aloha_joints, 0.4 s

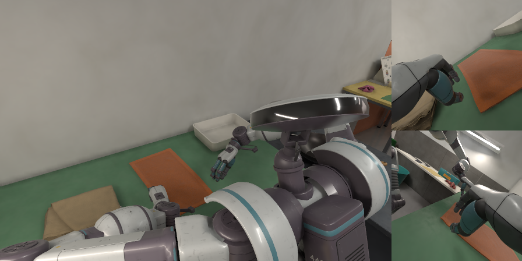R joints 122 55 -124 103 -14 52 71, 574 -134 85, -13 45 -88, -26 85 47, 35, tips 21 30 153, 30 86 155, 6 86 155. L joints 108 69 -119 142 -11 -69 102, 567 209 84, 44 -4 -90, -90 7 -44, 35, tips 21 -30 153, 30 -86 155, 6 -86 155. Torso joints 441. Base. Camera -187 491 962, 72 -45 -53, -51 -86 3
[1.890, 1.204, -2.081, 2.487, -0.187, -1.197, 1.774, 0.30, 0.021, -0.030, 0.153, 0.030, -0.086, 0.155, 0.006, -0.086, 0.155, 2.133, 0.956, -2.168, 1.792, -0.240, 0.906, 1.231, 0.30, 0.021, 0.030, 0.153, 0.030, 0.086, 0.155, 0.006, 0.086, 0.155, 0.441, 0.000, 0.000, 0.000]

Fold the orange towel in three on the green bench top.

[1.928, 1.181, -2.057, 2.497, -0.040, -1.217, 1.733, 0.31, 0.021, -0.030, 0.154, 0.030, -0.087, 0.155, 0.006, -0.086, 0.155, 2.147, 1.071, -2.168, 1.944, -0.212, 0.635, 1.310, 0.31, 0.021, 0.029, 0.153, 0.030, 0.086, 0.155, 0.006, 0.087, 0.155, 0.441, 0.000, 0.000, 0.000]
